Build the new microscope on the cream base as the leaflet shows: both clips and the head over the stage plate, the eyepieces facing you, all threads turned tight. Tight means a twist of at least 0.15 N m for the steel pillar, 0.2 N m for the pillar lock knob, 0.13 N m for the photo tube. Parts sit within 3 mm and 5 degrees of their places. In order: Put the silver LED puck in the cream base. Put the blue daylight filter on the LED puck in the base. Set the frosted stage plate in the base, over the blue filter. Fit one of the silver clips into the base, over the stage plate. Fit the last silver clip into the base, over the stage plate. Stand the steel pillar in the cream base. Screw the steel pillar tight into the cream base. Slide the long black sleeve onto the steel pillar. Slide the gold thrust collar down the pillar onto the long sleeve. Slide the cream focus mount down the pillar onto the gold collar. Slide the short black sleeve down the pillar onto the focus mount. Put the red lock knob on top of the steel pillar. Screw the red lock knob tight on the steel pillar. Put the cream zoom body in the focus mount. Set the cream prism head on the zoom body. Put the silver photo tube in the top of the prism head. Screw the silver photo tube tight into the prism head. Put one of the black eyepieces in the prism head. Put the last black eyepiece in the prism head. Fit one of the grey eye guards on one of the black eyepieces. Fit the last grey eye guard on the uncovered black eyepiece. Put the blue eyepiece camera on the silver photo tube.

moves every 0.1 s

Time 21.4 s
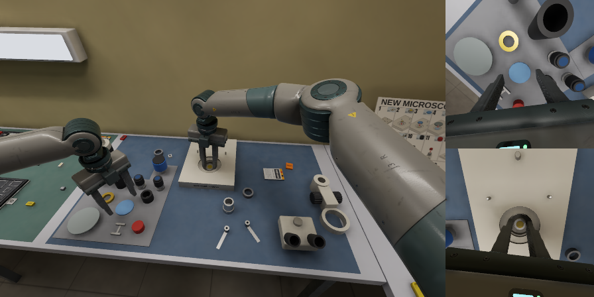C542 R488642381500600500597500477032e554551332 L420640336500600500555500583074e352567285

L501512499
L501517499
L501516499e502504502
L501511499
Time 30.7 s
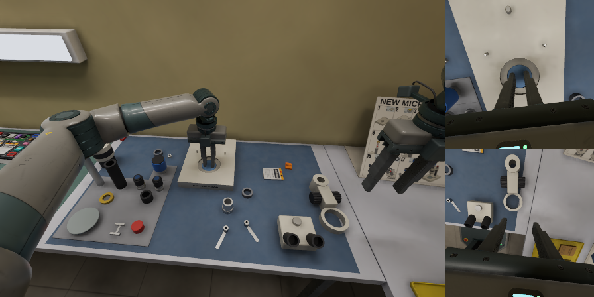C542 R596596322500600500600500494060e659528266 L487641381500600500600500494020e415571336

L499499499
L498494499
L497481498
L493467496
L479460487
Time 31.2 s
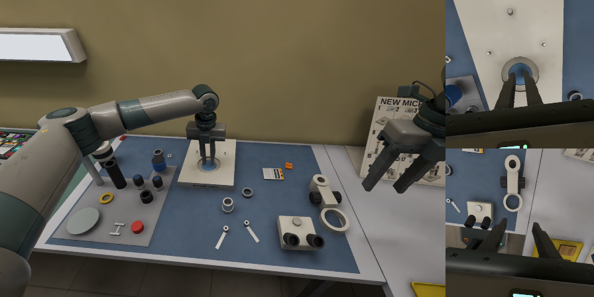C542 R596596321500600500600500494060e659528265 L486636381500600500600500494020e414568335

L461463476
L445472467e443486480
L436479462499500500540e435487473
L432486460499500500540
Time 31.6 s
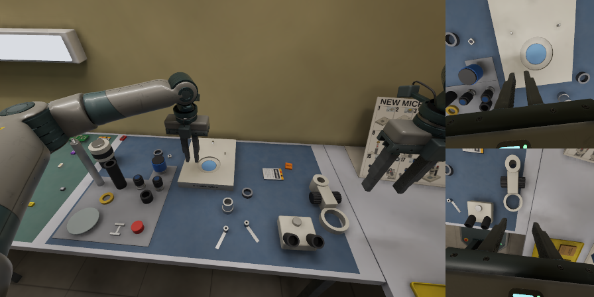C542 R596596321500600500600500494060e659528265 L470625371500600501600500494034e396562329

L431491459499500500540
L431495459499500500540
L431498458499500500532
L431501458
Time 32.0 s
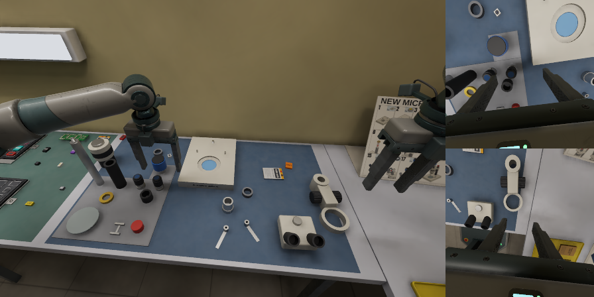C542 R596595322500600500600500494060e660528265 L447622357500600501600500494106e373561314

L431502458
L431504458e446497438
L431506458e450496434
L432509459e456495432
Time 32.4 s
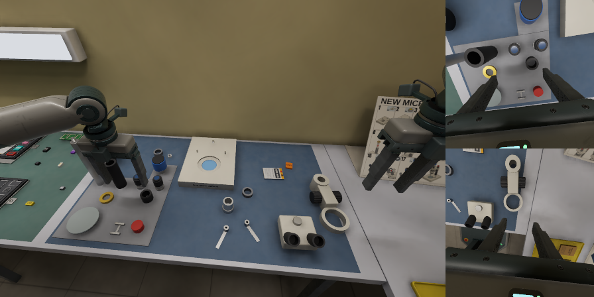C542 R596595322500600500600500494060e660528265 L423623342500600501600500494106e354560291

L433512460
L435516461
L440521463
L455526472
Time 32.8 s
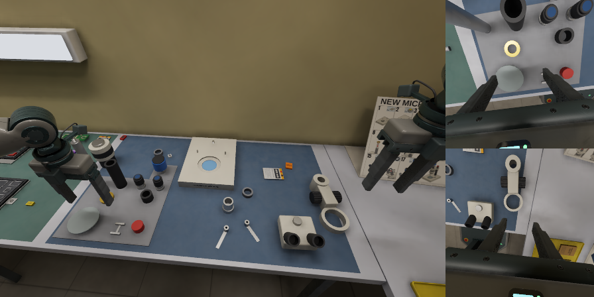C542 R596596322500600500600500494060e660528266 L401629328501600500600499494106e342559266

L472528482
L487521492
hold
hold
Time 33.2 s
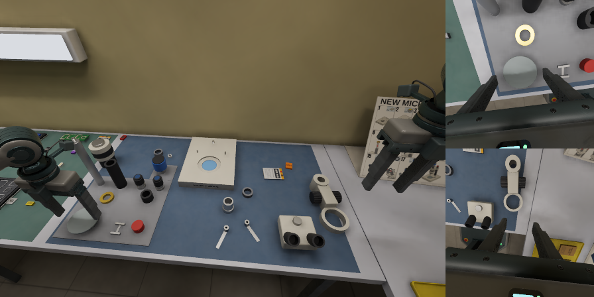C542 R596596322500600500600500494060e660528266 L394637323500600500600500494106e340560258

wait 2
L501499499
L501500499
L501506499
L501512499
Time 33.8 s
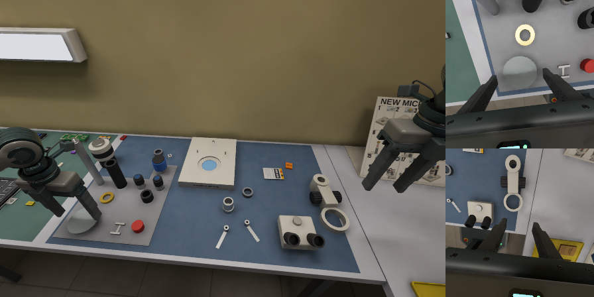C542 R596596322500600500600500494060e660528266 L394638323500600500600500494106e340560258

L501516498
L501516498
L500511498
L500505499
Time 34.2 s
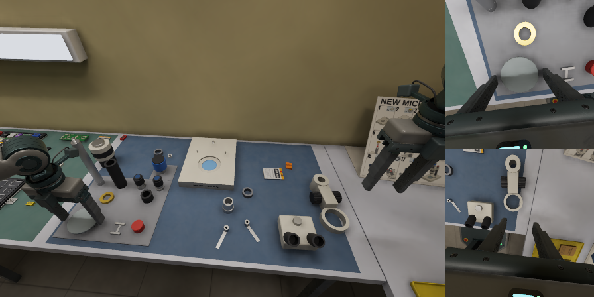C542 R596596322500600500600500494060e660528266 L394643323500600500600500494106e340561259

hold
hold
L500499499501500500460
L500499499500500500460
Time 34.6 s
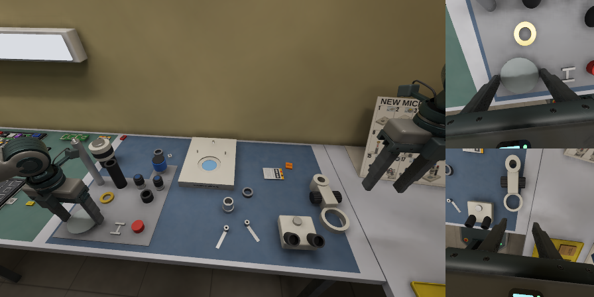C542 R596596322500600500600500494060e660528266 L394644323500600500600500494089e340561259

L500499499500500500460
L500499499500500500490
L500499500500500500490
L500499499500500500490
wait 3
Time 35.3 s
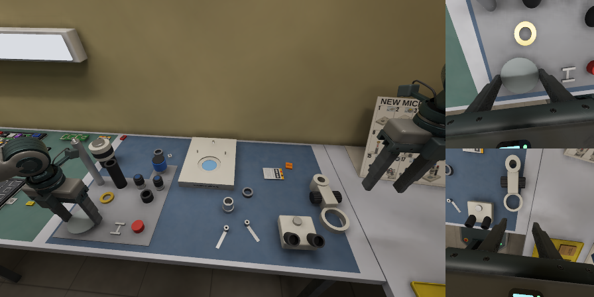C542 R596596322500600500600500494060e660528266 L394644323500600500600500494088e340561259

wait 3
L501499500
hold
hold
L502484500
L505468501
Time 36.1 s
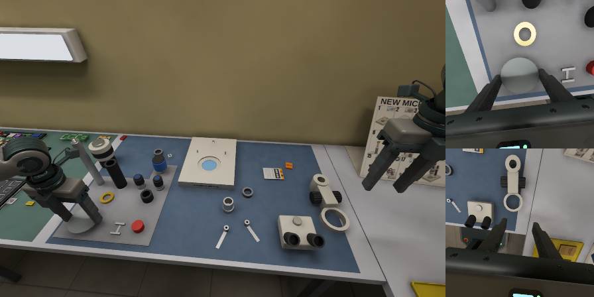C542 R596596322500600500600500494060e660528266 L394643323500600500600500494088e340561259

L520458510501500500500
L537459520
L553467530501500500500e522499561
L562475535e530499571
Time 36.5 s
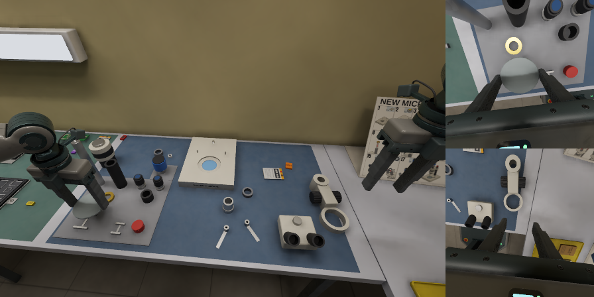C542 R596596322500600500600500494060e660528266 L404629330500600501600500494088e344560270

L566481538501500500500e536500573
L568486538502500500500
L569490538
L569492539503500499500
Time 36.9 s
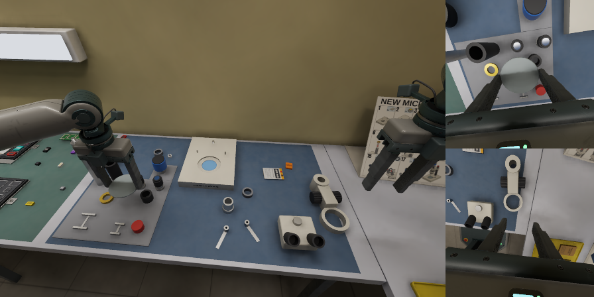C542 R596596322500600500600500494060e660528266 L427624343500600502600501494088e357561295

L569495539
L569497539
L569499539502500500500
L568501539503500500500e564502547
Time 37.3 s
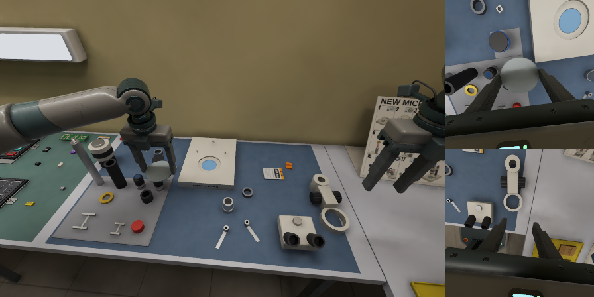C542 R596596322500600500600500494060e660528266 L451623358500600503600500494088e376562316

L568504539e564502541
L567507539503500499500e565503536
L565512538e565505531
L560518536
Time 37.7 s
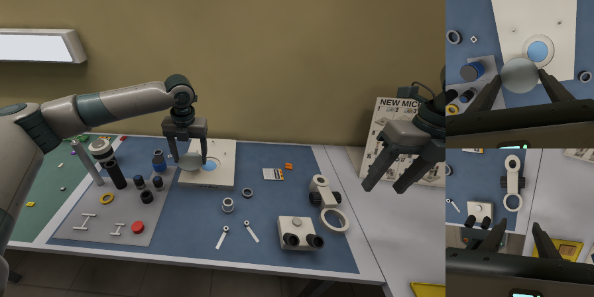C542 R596597322500600500600500494060e659528265 L475626372500600505600500494088e399563330

L544524528
L527527518
L510521509502500499500
L502510503
